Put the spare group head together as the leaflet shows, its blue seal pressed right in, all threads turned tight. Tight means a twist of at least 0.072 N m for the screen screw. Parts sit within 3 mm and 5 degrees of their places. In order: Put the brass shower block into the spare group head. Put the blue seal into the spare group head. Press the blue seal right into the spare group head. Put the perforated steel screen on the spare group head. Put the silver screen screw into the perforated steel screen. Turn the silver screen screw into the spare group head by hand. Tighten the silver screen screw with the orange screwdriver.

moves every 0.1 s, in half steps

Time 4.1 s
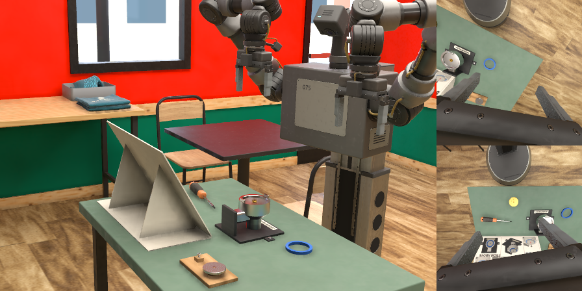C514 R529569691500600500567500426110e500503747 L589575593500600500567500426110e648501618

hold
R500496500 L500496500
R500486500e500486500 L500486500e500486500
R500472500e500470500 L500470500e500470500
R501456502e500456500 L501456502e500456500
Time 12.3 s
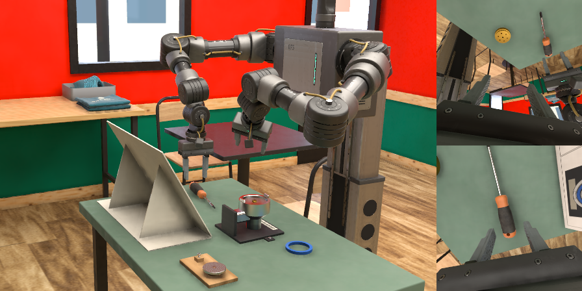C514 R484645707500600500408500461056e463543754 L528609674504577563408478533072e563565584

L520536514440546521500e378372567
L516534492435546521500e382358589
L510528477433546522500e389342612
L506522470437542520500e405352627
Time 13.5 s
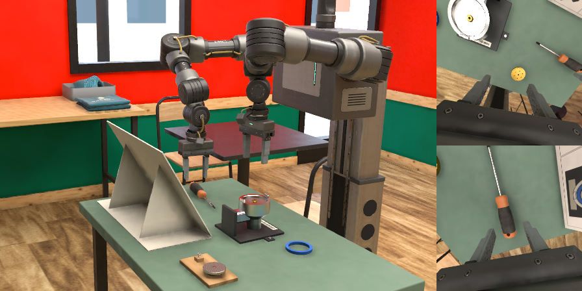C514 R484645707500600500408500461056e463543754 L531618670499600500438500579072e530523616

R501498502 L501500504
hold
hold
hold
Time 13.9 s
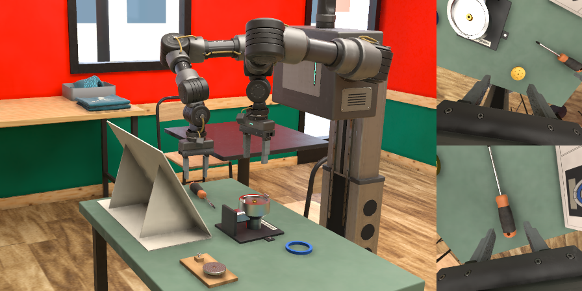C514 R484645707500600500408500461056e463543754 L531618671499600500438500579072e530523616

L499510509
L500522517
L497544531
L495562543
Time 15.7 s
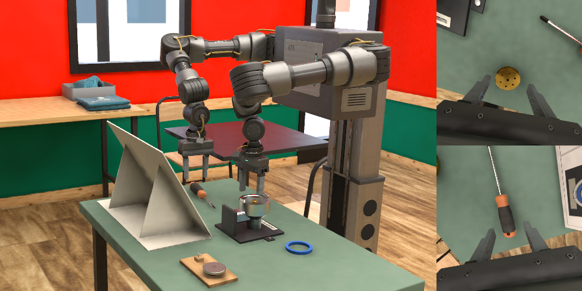C514 R484645708500600500408500461056e462543754 L530650684500600500438500579072e523553631

hold
hold
hold
L502506499
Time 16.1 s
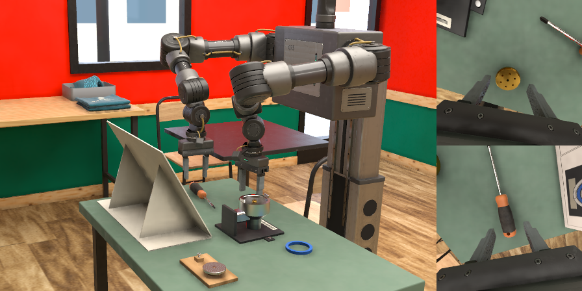C514 R484645708500600500408500461056e462543754 L530650684500600500438500579072e523553631

L504514500
L507524502
L507526502
L504524500
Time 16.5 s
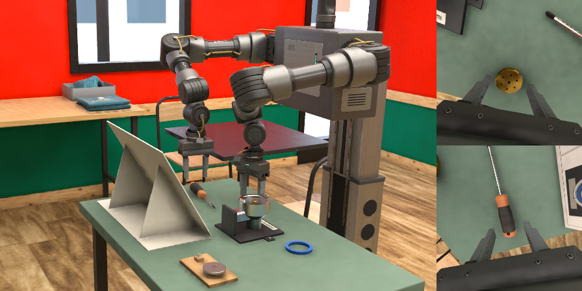C514 R484645708500600500408500461056e462543754 L531654684500600500438500579072e523556631

L503518501
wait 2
L500500500
L500500500500500500481
hold
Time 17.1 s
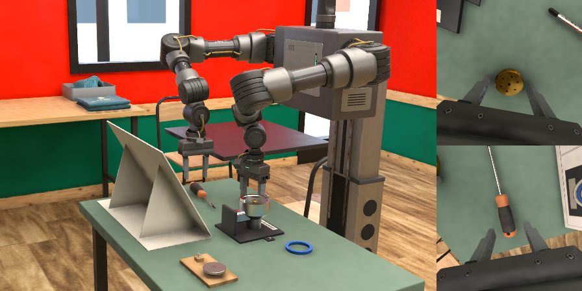C514 R484645708500600500408500461056e462543754 L531656684500600500438500579072e523558631

hold
hold
hold
hold
L500502500
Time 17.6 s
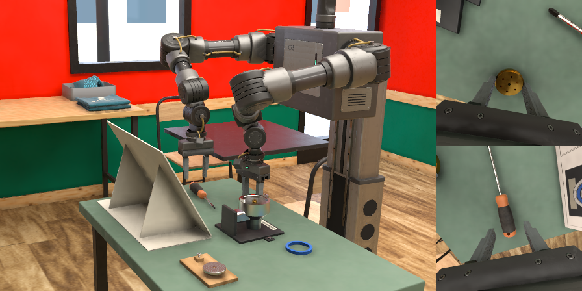C514 R484645708500600500408500461056e462543754 L531656684500600500438500579053e523558631

L500504500
L500506500
hold
L502504499500500500488
hold
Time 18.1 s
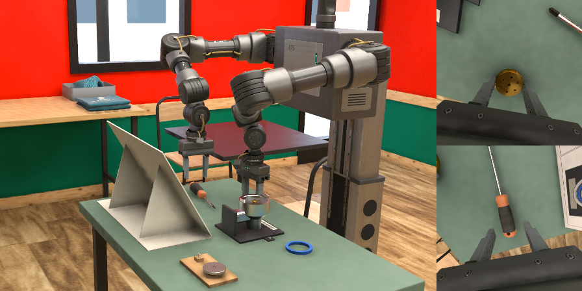C514 R484645708500600500408500461056e462543754 L531657684500600500438500579050e524558631

hold
hold
L500498500
L500488500
L500466500
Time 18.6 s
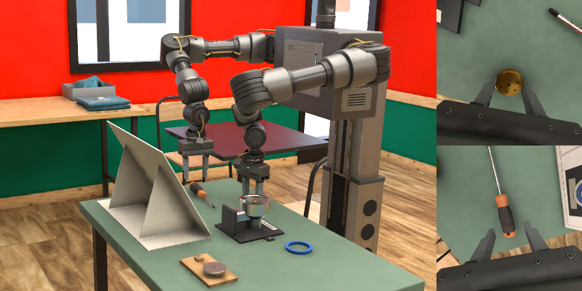C514 R484645708500600500408500461056e462543754 L531655684500600500438500579049e523558631

L500438500
L500412500
L501396497e493406494
Re499500498 L499394481500498500500e503400480
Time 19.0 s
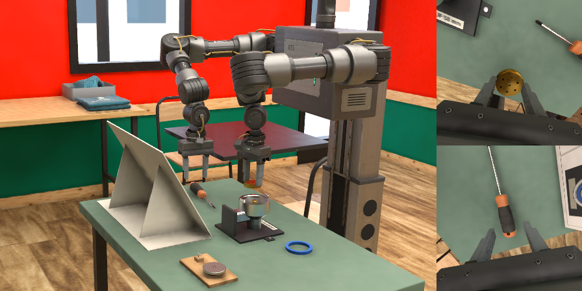C514 R484645708500600500408500461056e462543754 L531638684499600500438500579049e522545630

L498404456500494500500e519406454
L497428426499488498500
L494460402499480498500
L495490386500474500500
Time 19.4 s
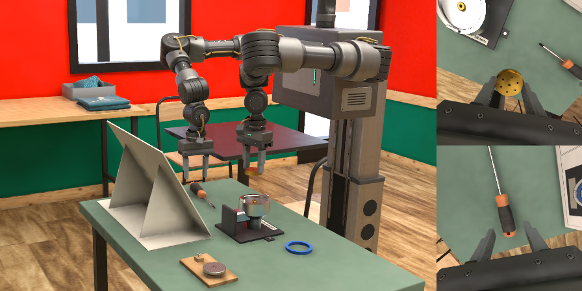C514 R484645708500600500408500461056e462543754 L530626669500600500431500572049e528531618

L493504383500470500500
L494506384500472500500
L495508386500472500500
L494506391500474500500e578498418
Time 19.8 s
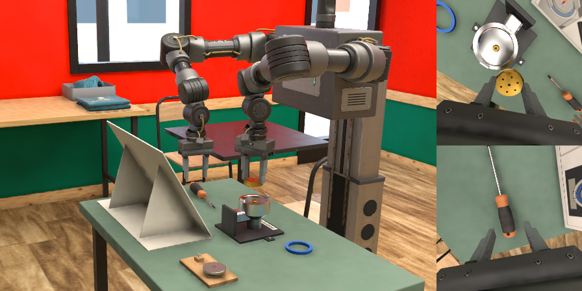C514 R484645708500600500408500461056e462543754 L529628646500600500418500557049e543532596

L497506403500476500500
L495504425498482501500
L498504449498488501500
L498500473498492501500
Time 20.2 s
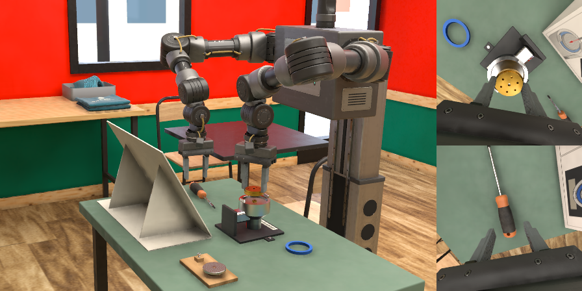C514 R484645707500600500408500461056e463543754 L528629632500600500412500548049e554532586

L498498490500496500500
hold
hold
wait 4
L501500502
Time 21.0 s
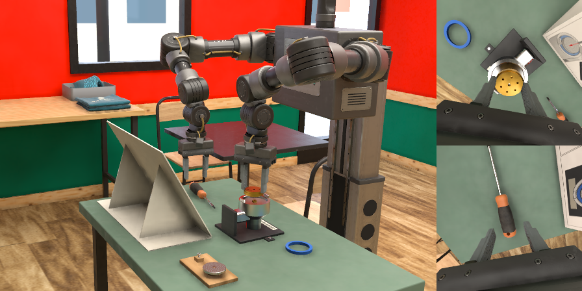C514 R484645708500600500408500461056e462543754 L528629632500600500412500547049e555532585

hold
hold
hold
L503508501
L504518500
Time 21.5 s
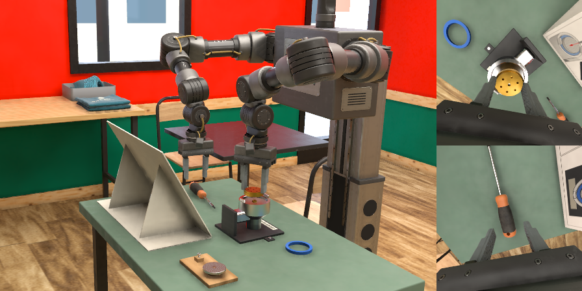C514 R484645708500600500408500461056e462543754 L528630632500600500412500547049e555533585

L504524500500502500500
L504522499
L502518499
L502514499
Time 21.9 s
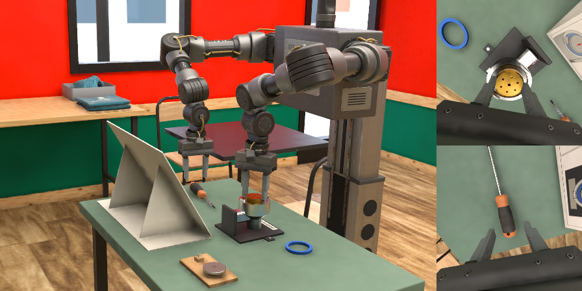C514 R484645707500600500408500461056e462543754 L529635632500600500412500548049e555537585

L501508502
hold
hold
hold
L500502500500500500514
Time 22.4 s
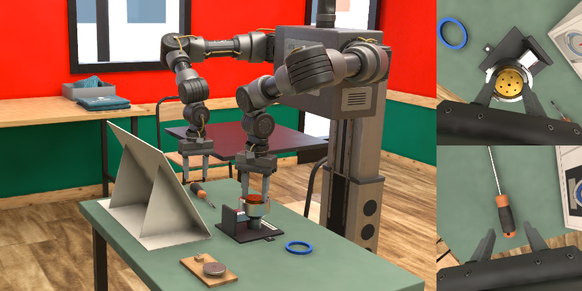C514 R484645708500600500408500461056e462543754 L529635632500600500412500548049e555537585

L500502500500500500510
hold
hold
L500498500
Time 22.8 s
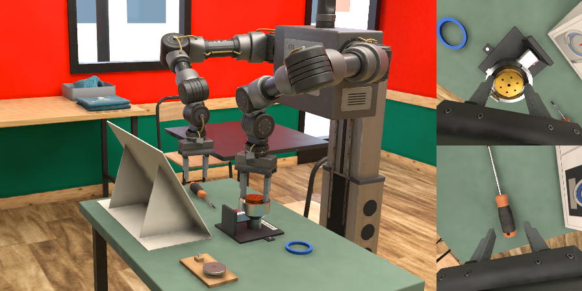C514 R484645708500600500408500461056e463543754 L529636632500600500412500548059e555537585

L500490500
L502478499500500500531
L508458493
L517446483
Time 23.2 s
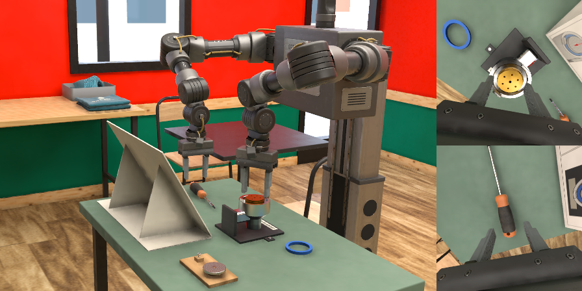C514 R484645708500600500408500461056e463543754 L529630631500600500412500548059e556535585

L537454458e554458468
L558474435
L571490417
L572498414
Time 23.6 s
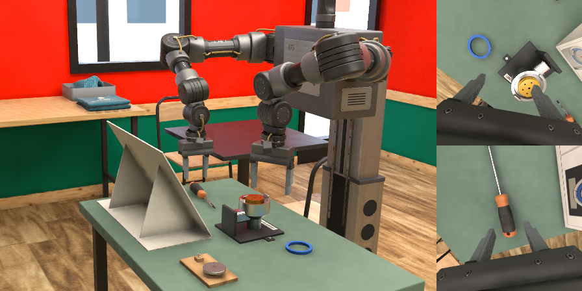C514 R484645708500600500408500461056e462543754 L540625618500600500412500548090e570529576

L572502414
L572506419
L564530428
L552558441500498500500e576536481
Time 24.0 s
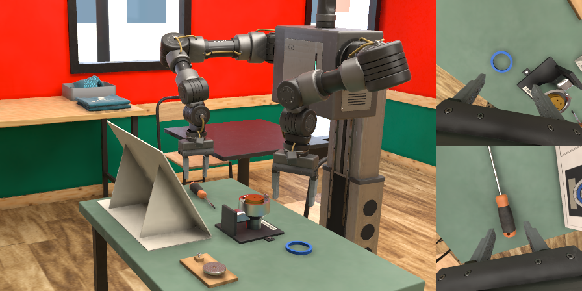C514 R484645708500600500408500461056e462543754 L554629603500600500412500548090e593532568

L531588464
L513600484
L501596497
L498580501
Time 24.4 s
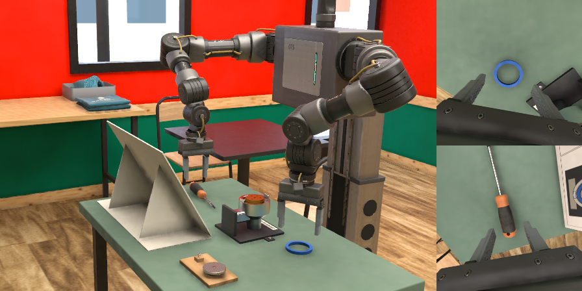C514 R484645707500600500408500461056e463543754 L556647600500600500412500547090e596543567

L499556503
L501536502
L500516500
hold
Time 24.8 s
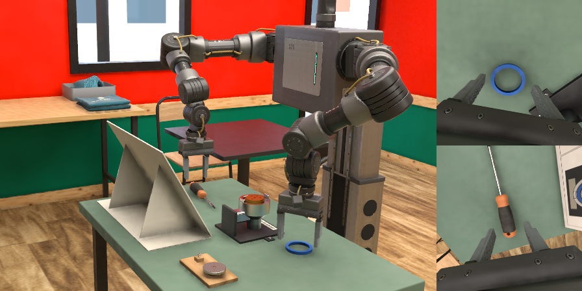C514 R484645708500600500408500461056e463543754 L557654600500600500412500547090e595548568

hold
hold
hold
L503506501
L505514502
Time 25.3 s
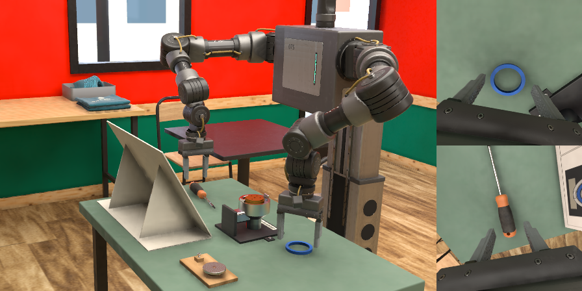C514 R484645708500600500408500461056e463543754 L557654600500600500412500547090e595548568

L505520502
L503518501e504518500
L502510499e505518502
hold
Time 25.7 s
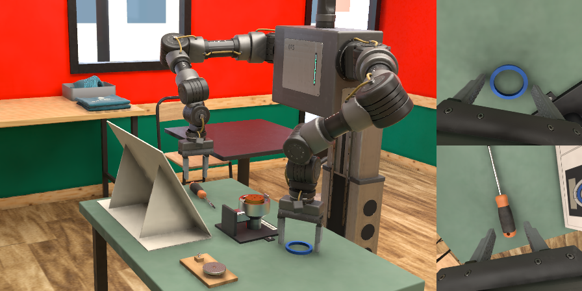C514 R484645708500600500408500461056e463543754 L557657600500600500412500547090e595551568

hold
hold
L500500500500500500471
hold
hold
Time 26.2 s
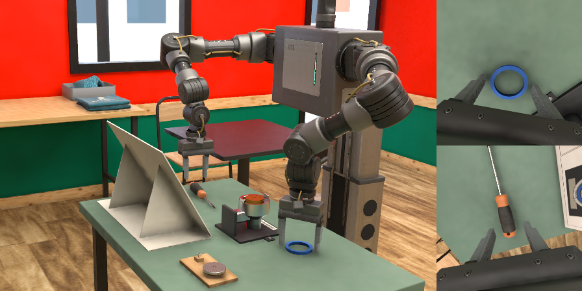C514 R484645708500600500408500461056e463543754 L557657600500600500412500547081e596552568

hold
hold
hold
L498494501
L500484500
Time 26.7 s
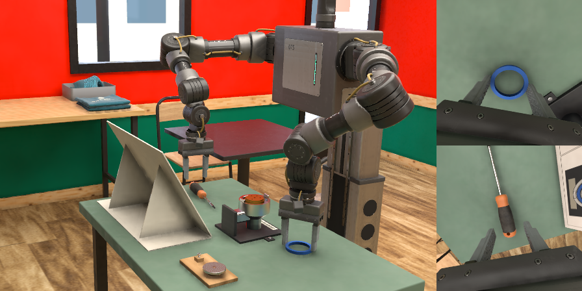C514 R484645708500600500408500461056e463543754 L557657600500600500412500547070e596552568

L500464500
L501440502
L499414503
L498396505
